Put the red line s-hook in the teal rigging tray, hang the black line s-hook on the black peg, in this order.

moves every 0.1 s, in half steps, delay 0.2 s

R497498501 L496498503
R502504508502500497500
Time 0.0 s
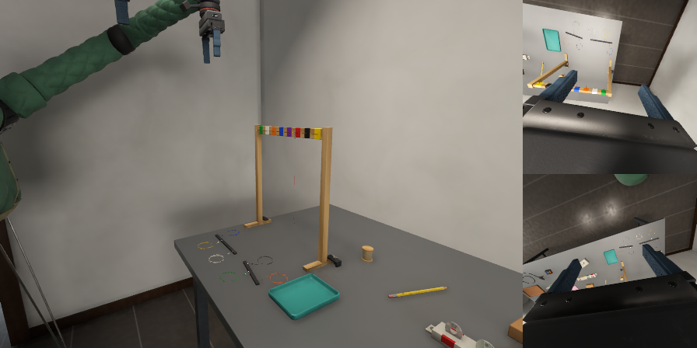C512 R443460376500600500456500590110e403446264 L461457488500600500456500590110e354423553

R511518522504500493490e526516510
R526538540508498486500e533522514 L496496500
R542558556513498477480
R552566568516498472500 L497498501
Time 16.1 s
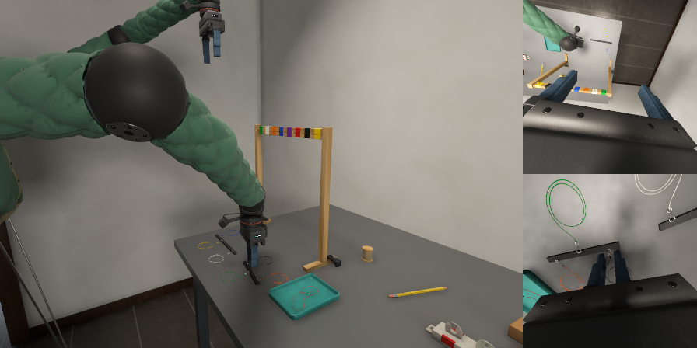C512 R494617438500600500465500594016e460495335 L461458488500600500456500590110e353423552

hold
R497498501
R497498501500500500497
hold
R498496499500500500497
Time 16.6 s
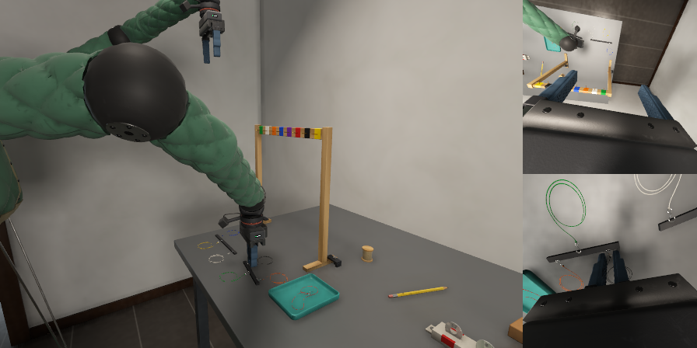C512 R494617438500600500465500594013e460495335 L461457488500600500456500590110e353423552

hold
hold
R497496501499500497497
hold
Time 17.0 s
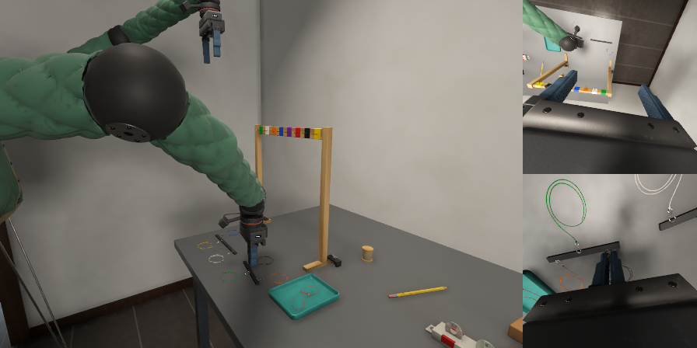C512 R494617438500600500465500594005e460495334 L461457488500600500456500590110e353423552

R496496503500500500500
R497498501500500500507
R497498501500500500500
hold
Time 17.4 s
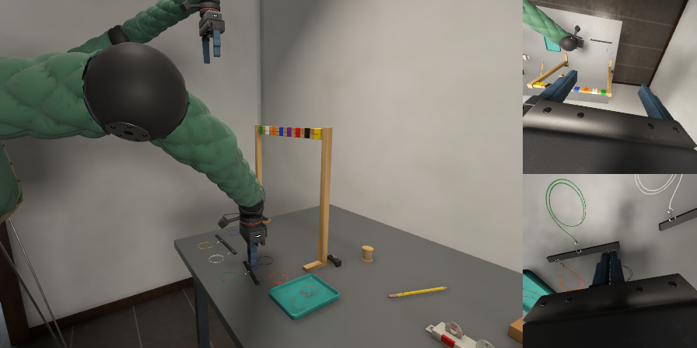C512 R494617438500600500465500594004e460495335 L461457488500600500456500590110e353423552

hold
hold
hold
R497482501
R499464502501504498500
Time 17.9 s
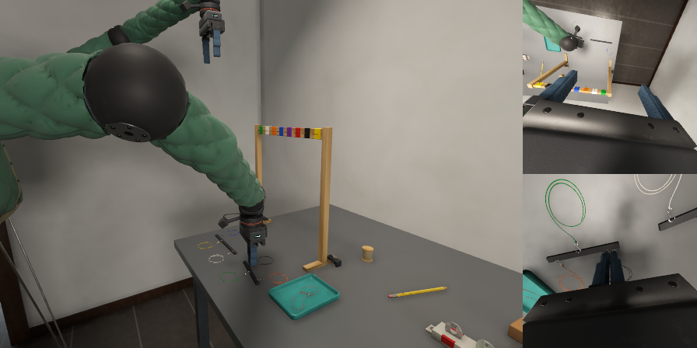C512 R494617438500600500465500594004e460495335 L461457488500600500456500590110e353423552

R502440501503518495500e498478495
R503426502508534490500e495464488
R504420505513548484500e493468480
R503430504514556483500e490478476
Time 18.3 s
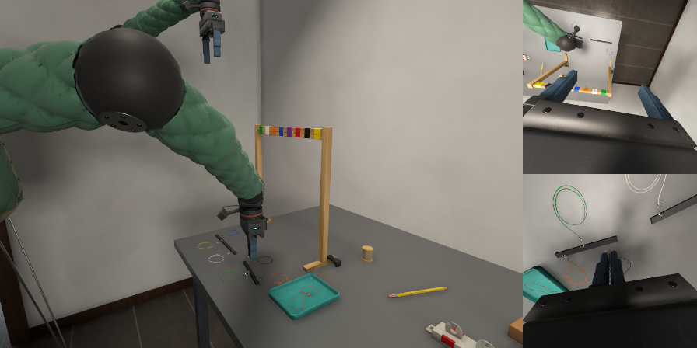C512 R495608438503600501474499597004e460492332 L462457488500600500456500590110e353423553

R504428505519558483500
R504428505522560485500
R505426503524560486500
R504430505526558487500
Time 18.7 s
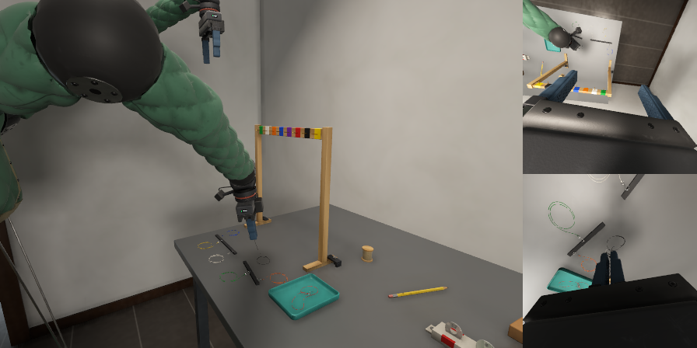C512 R495595439515598509509490599004e457484325 L461458488500600500456500590110e353423553

R504430505529558489500e489494474
R504428505531556490500
R507428504533556491500
R507430504536556493500
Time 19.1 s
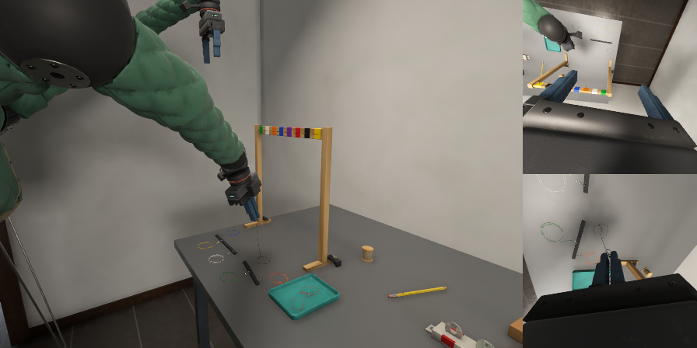C512 R497578440532593519552466578004e453480315 L461457488500600500456500590110e353423553

R511428504538554494500
R514428503540552495500e491508479
R514430503541550495500e492508482
R517428503543550496500
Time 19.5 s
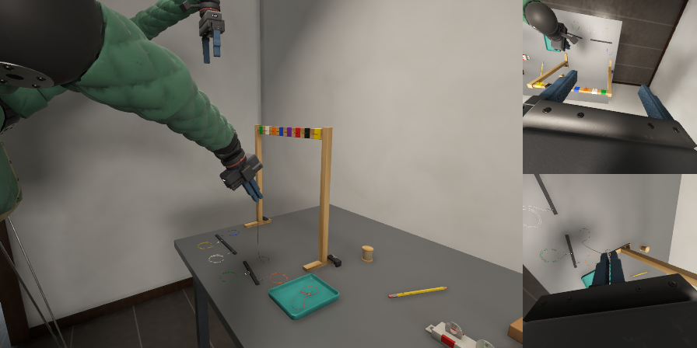C512 R500563441546585527575447539004e450481307 L461457488500600500456500590110e353423553

R520428502547548498500
R521428503547546498500
R524430502548544499500
R526430503552542501500e498520492
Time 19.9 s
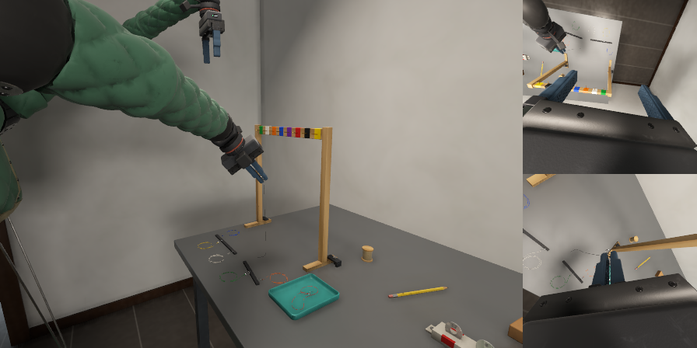C512 R504548441558574535581441491004e447484301 L461457488500600500456500590110e353423553

R530432503554540502500e498518492
R534432505554538502500e501522498
R537438507555536503500e503528502
R542440512555532503500
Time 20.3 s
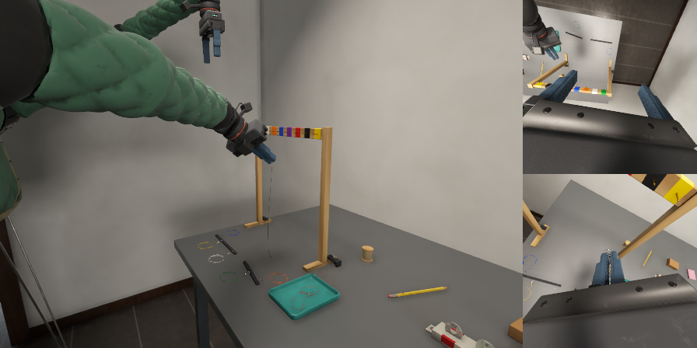C512 R511534441568561541572456447004e445487296 L461458488500600500456500590110e353423553

R544450515554528502500
R542462519548524504500
R541474521535518503500e519524531
R538482521522510501500e521516537
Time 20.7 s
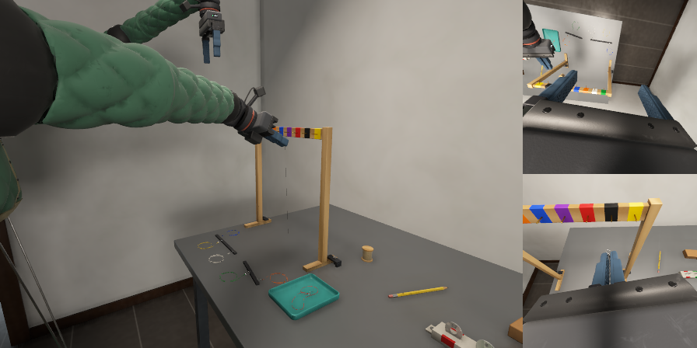C512 R521522444576546546558486420004e446493296 L461457488500600500456500590110e353423553

R527490517512506500500e516512529
R515496510505502498500e512508523 Le516514488
Re509508517
R498492503500500500500
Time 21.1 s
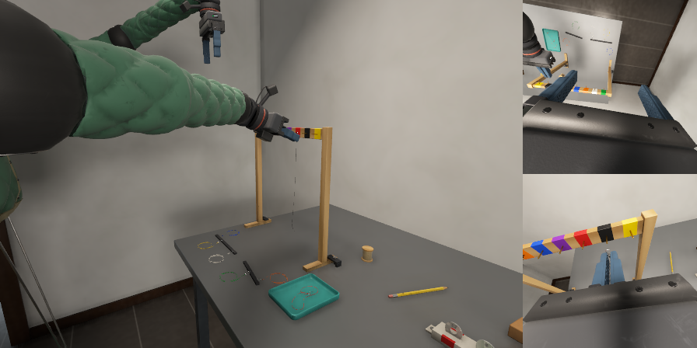C512 R528520448578541547552500414004e448496301 L461458488500600500456500590110e353423553

hold
hold
R497496501
hold
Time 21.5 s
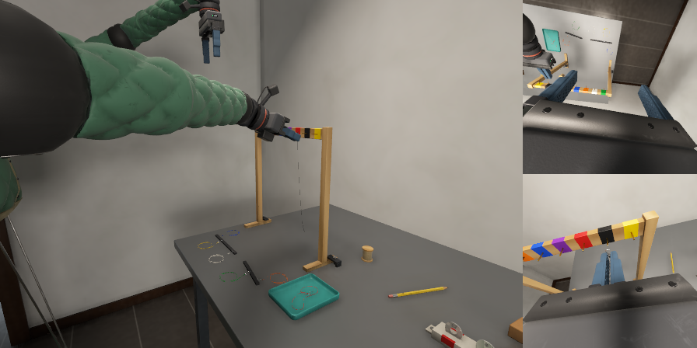C512 R529520448578540547552500414004e448496302 L461457488500600500456500590110e353422553

hold
R495494502
hold
hold
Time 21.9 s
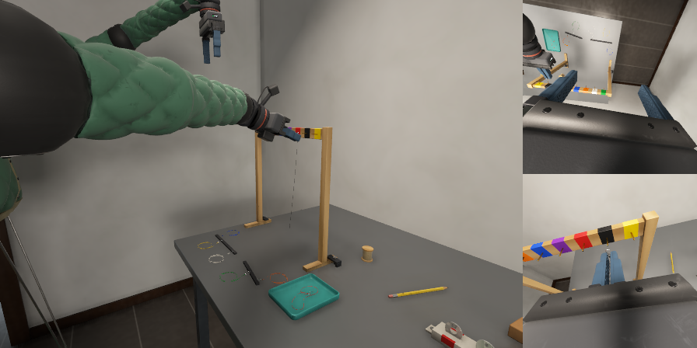C512 R529520448578541547552500414004e448496301 L461458488500600500456500590110e353422553

hold
hold
hold
hold
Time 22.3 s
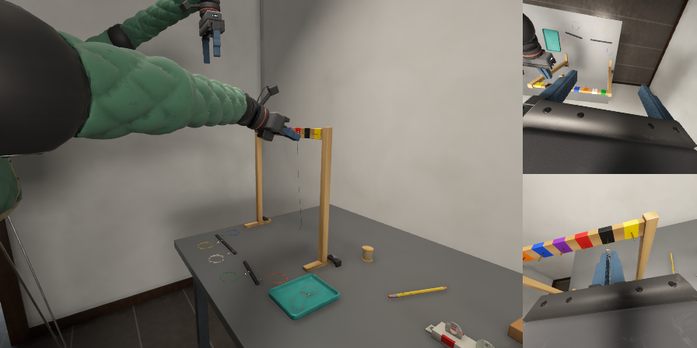C512 R529520448578541547552500414004e448496302 L461457488500600500456500590110e353422553

hold
hold
hold
hold
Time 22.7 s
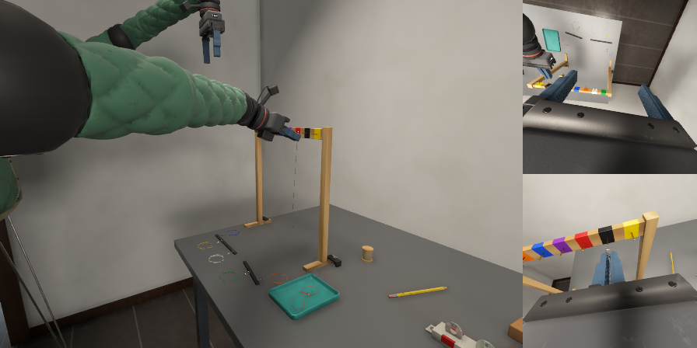C512 R529520448578541547552500414004e448496302 L461458488500600500456500590110e353422553

hold
hold
hold
hold
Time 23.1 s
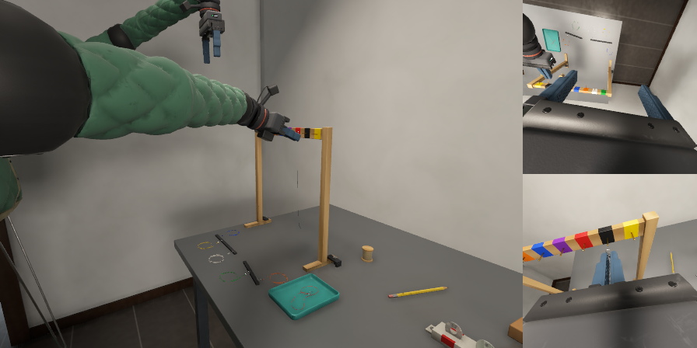C512 R529520448578541547552500414004e448496302 L461457488500600500456500590110e353422553

hold
hold
hold
hold
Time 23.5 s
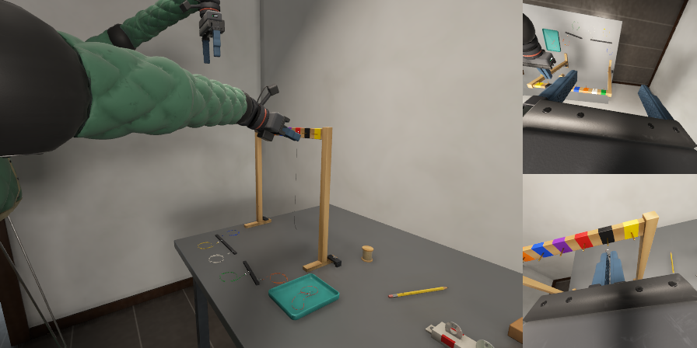C512 R529520448578541547552500414004e448496302 L461457488500600500456500590110e353422553

hold
hold
hold
hold
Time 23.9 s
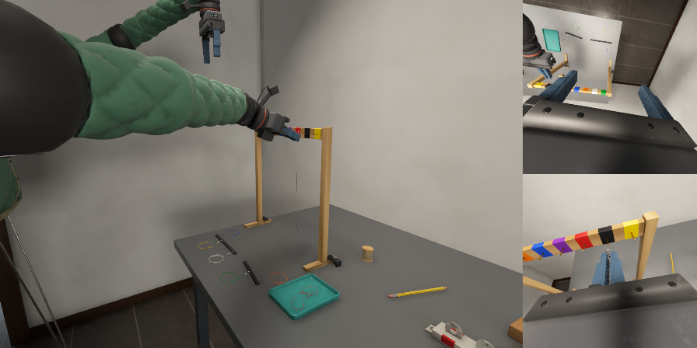C512 R529520448578541547552500414004e448496302 L461457488500600500456500590110e353422553

hold
hold
hold
hold
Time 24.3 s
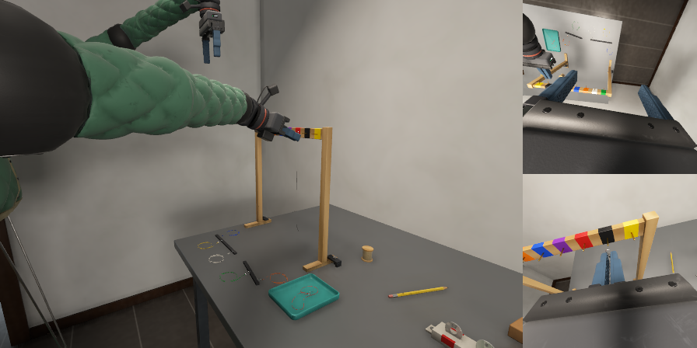C512 R529520448578541547552500414004e448496302 L461457488500600500456500590110e353422553

hold
hold
hold
hold
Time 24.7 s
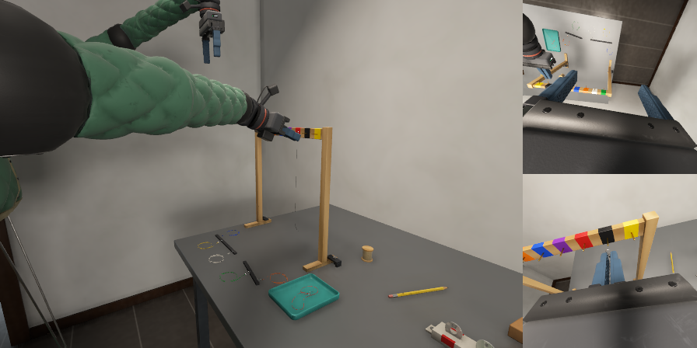C512 R529520448578541547552500414004e448496302 L461457488500600500456500590110e353422553

hold
R504498505
R512498507
R515498510
R513498510
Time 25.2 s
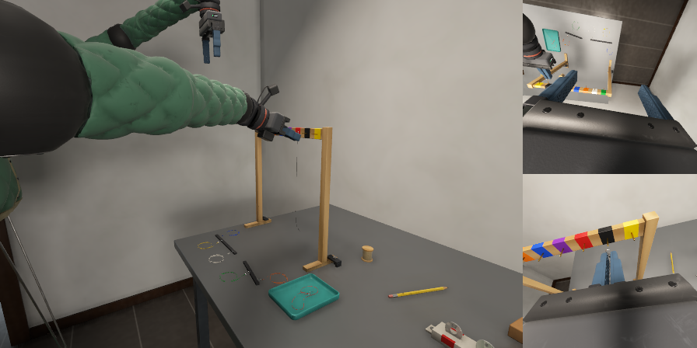C512 R529520449578541547552500414004e449496302 L461457488500600500456500590110e353422553

R512498511
R511498509
R508498507
R502500505
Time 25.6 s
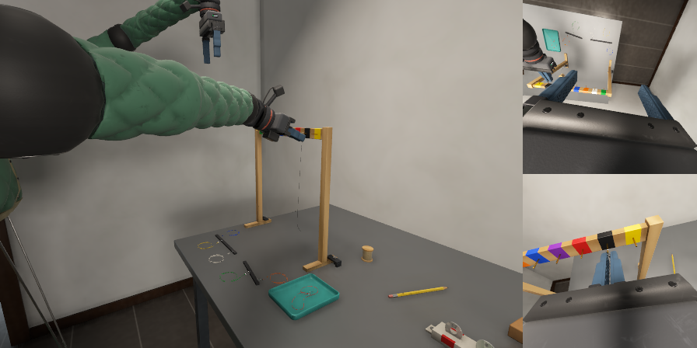C512 R533520451578541547552500414004e450496305 L461458488500600500456500590110e353422553

hold
hold
hold
hold
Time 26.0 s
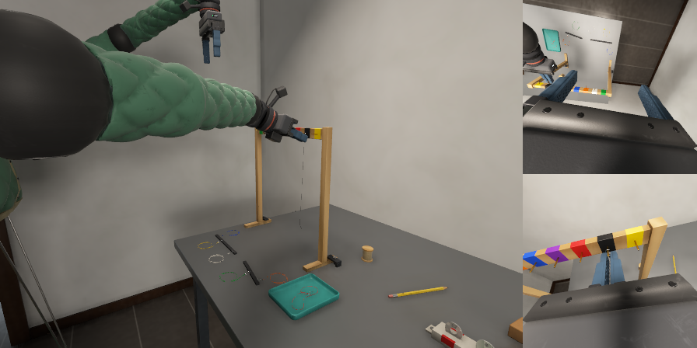C512 R535521452578540547552500414004e451497306 L461457488500600500456500590110e353422553

hold
hold
hold
hold
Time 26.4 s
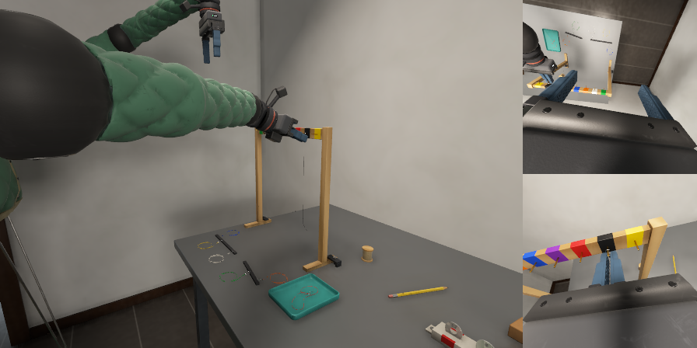C512 R535521452578540547552500414004e451497306 L461457488500600500456500590110e353422553

hold
hold
hold
hold
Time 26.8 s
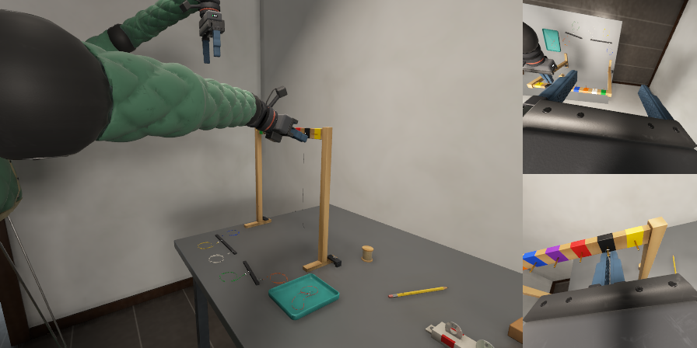C512 R535521452578540547552500414004e451497306 L461457488500600500456500590110e353422553

hold
hold
R497496501500500500515
hold
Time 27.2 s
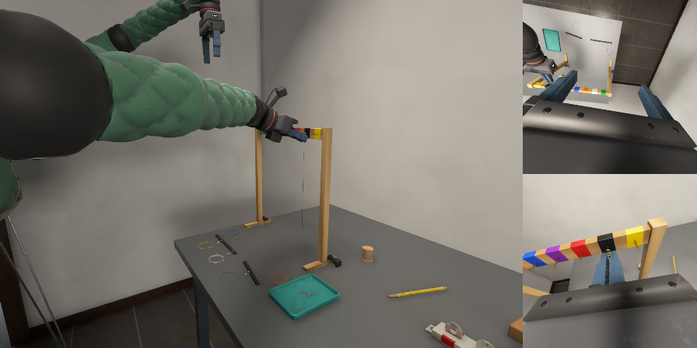C512 R535521452578540547552500414004e451497306 L461457488500600500456500590110e353422553

hold
hold
hold
hold
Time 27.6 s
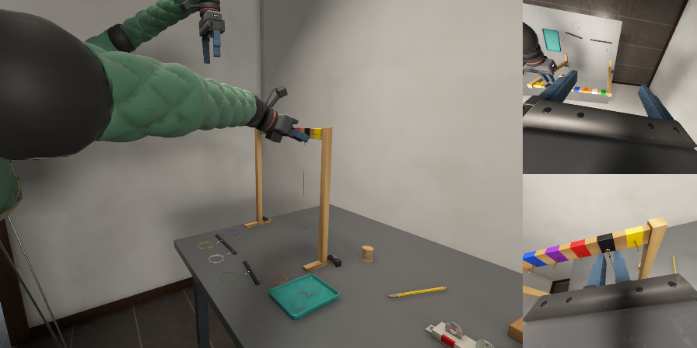C512 R535521452578541547552500414019e451497306 L461458488500600500456500590110e353422553

R492496498
R482496492e500500500 Le517510491
R464496482e493502487
R445496472e487506474
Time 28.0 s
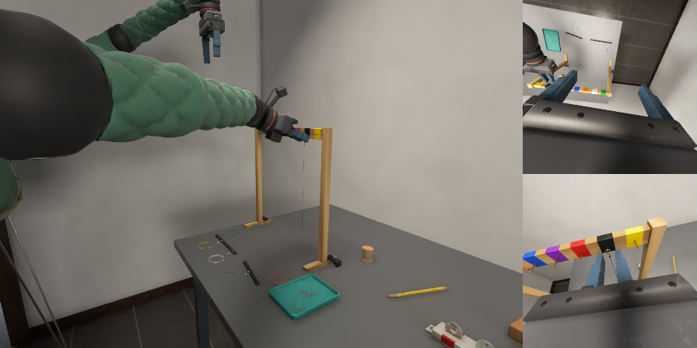C512 R535521452578541547552500414019e450497305 L461457488500600500456500590110e353422553

R434496466500500500511e481506464 Le520514493
R429496463e479506463 L496496500
R434498466500500500534e478506465
R447496473e483504472
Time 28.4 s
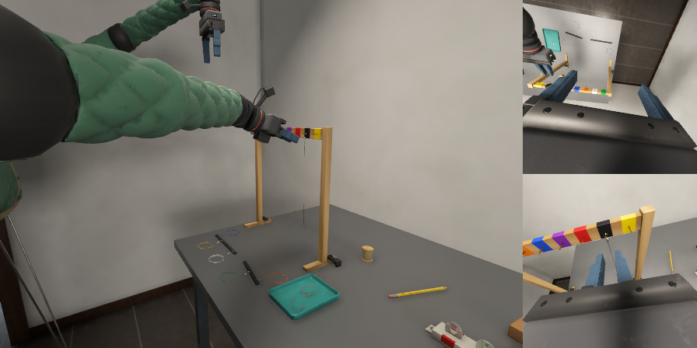C512 R524521445579540547551500414019e446496298 L461457488500600500456500590110e353422553

R459500479500500500525e487504482
R473496487e494504490
R482496495e498504499 L496498503e517506491
R492496498e503502504 L496496503e516510493
